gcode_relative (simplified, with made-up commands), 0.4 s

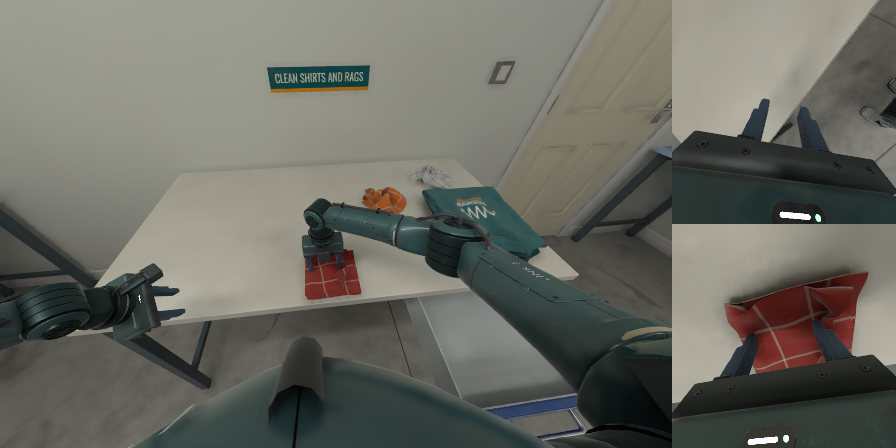R 530 -27 819, 0 -3 -100, 0 -100 3, 76. L 408 328 898, 49 -19 -85, -83 -38 -40, 40. Base. Head -7 43. Camera 111 -10 1381, 73 -9 -68, -12 -99 0

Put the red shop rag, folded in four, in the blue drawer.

T1 G91 G1 X0.1 Y-10.2 Z0.2 A-0.2 B0.0 C0.0 S97.7
